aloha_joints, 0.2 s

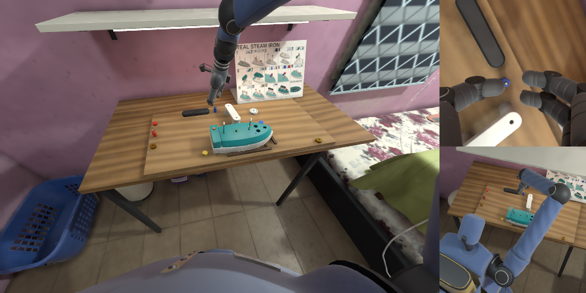R joints 135 12 -134 106 -35 18 -160, 795 61 94, 25 21 -95, 94 -28 19, 21, tips 0 -23 159, 15 21 160, -15 21 160. Torso joints 465. Base. Head 3 48. Camera 134 1 479, 67 3 -75, 5 -100 0
[2.353, 0.209, -2.338, 1.857, -0.605, 0.314, -2.787, 0.14, 0.000, -0.023, 0.159, 0.015, 0.021, 0.160, -0.015, 0.021, 0.160, 0.465, 0.000, 0.000, 0.000, 0.045, 0.837]

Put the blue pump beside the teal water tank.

[2.344, 0.208, -2.341, 1.860, -0.601, 0.303, -2.786, 0.14, 0.000, -0.023, 0.159, 0.015, 0.022, 0.160, -0.015, 0.021, 0.160, 0.464, 0.000, 0.000, 0.000, 0.045, 0.836]
